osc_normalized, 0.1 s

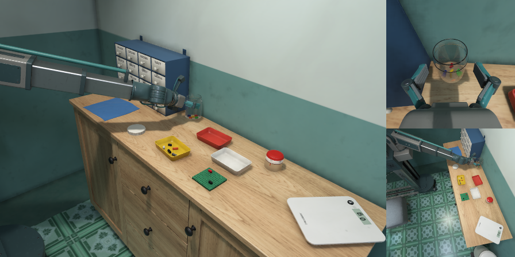R 903 -303 81, 90 9 -43, 10 -99 0, 96. Camera 86 -1166 613, 61 62 -49, 73 -68 4

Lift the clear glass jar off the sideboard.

[0.042, 0.003, -0.018, 0.000, 0.000, 0.000, -1.00]
